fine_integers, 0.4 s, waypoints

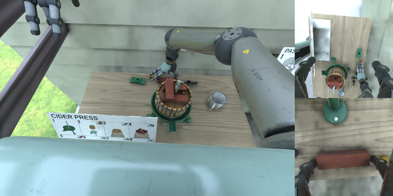R 634 -98 32, -8 4 -100, -2 100 4, 107, tips 0 -64 146, 23 99 133, 0 61 147, -23 103 129. L 461 234 521, -2 10 -100, 100 1 -2, 118, tips 0 69 145, 23 -102 129, 0 -67 147, -23 -103 129. Base. Camera 120 4 697, 48 2 -88, 5 -100 0
63391,-9754,3226,351,-30615,-568,10720,0,-6388,14556,2303,9864,13267,0,6102,14671,-2303,10283,12887,46098,23443,52123,-21549,-21659,-799,11782,0,6899,14508,2303,-10215,12933,0,-6653,14713,-2303,-10278,12893,0,0,0

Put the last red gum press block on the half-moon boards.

63389,-9760,3225,349,-30613,-566,8882,0,-5500,14792,2303,9813,13317,0,3908,14845,-2303,9728,13342,46112,23439,52116,-21551,-21660,-796,11798,0,6798,14488,2303,-10215,12924,0,-6688,14704,-2303,-10276,12888,-2,23,3
